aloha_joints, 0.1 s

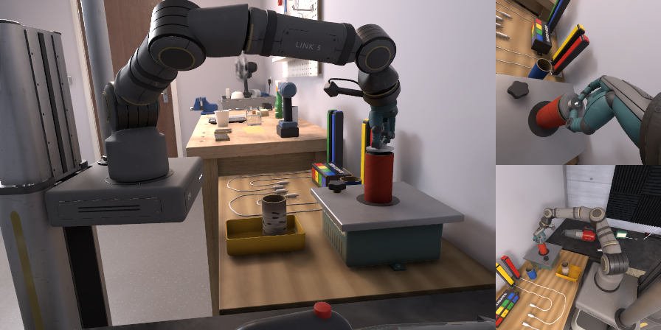R joints 57 61 70 75 -27 55 -53, 580 -63 214, 0 0 -100, 62 78 0, 11, tips 14 22 91, 14 55 92, 5 37 52. Torso joints 560. Base. Camera 334 -767 365, -4 97 -24, 100 2 -5
[0.995, 1.072, 1.220, 1.309, -0.479, 0.955, -0.928, 0.14, 0.014, 0.022, 0.091, 0.014, 0.055, 0.092, 0.005, 0.037, 0.052, 0.560, 0.000, 0.000, 0.000]

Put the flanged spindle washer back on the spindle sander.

[0.995, 1.079, 1.213, 1.316, -0.482, 0.941, -0.931, 0.00, 0.014, 0.027, 0.089, 0.016, 0.048, 0.089, 0.005, 0.037, 0.052, 0.560, 0.000, 0.000, 0.000]
